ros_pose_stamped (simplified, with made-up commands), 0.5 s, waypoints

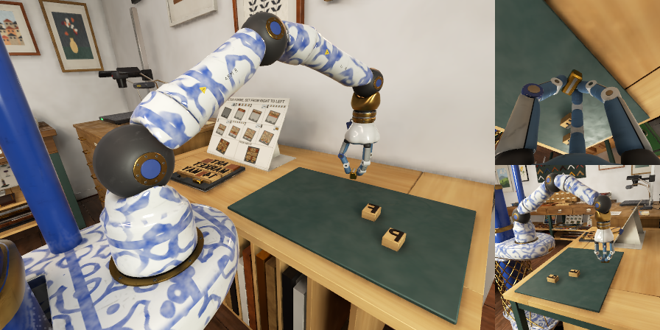R 646 -102 73, 1 0 -100, 28 -96 0, 14, tips 0 -27 151, 7 4 146, -8 4 147. Base. Camera -40 -371 372, 62 70 -36, 73 -68 -7
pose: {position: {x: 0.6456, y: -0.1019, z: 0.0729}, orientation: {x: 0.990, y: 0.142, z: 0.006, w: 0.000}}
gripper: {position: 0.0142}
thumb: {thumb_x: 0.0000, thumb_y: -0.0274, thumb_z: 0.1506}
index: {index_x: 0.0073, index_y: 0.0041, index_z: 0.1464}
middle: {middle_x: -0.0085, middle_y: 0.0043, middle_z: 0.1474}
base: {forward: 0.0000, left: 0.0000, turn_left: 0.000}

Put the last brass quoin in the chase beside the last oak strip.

pose: {position: {x: 0.5899, y: -0.0056, z: 0.0889}, orientation: {x: 0.963, y: 0.270, z: 0.008, w: -0.008}}
gripper: {position: 0.0004}
thumb: {thumb_x: 0.0000, thumb_y: -0.0225, thumb_z: 0.1494}
index: {index_x: 0.0058, index_y: 0.0005, index_z: 0.1450}
middle: {middle_x: -0.0075, middle_y: 0.0016, middle_z: 0.1465}
base: {forward: 0.0001, left: -0.0001, turn_left: 0.000}
